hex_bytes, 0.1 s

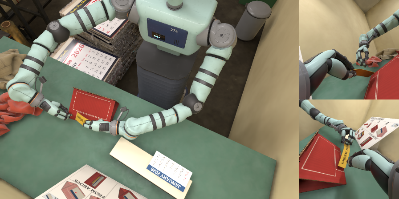R -355 834 344, 41 88 24, 60 -7 -80, 0, tips 20 64 84, 17 69 106, 4 62 106. L -249 818 285, -75 56 35, 66 66 37, 0, tips 12 -26 105, 17 -36 99, 5 -38 98. Base. Camera 904, 2 90 44, 100 -2 0

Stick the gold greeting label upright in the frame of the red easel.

800800800800800800FFF8008008008008008008008008007F58298238167F77A1FEB800800800800800800800800800800800800
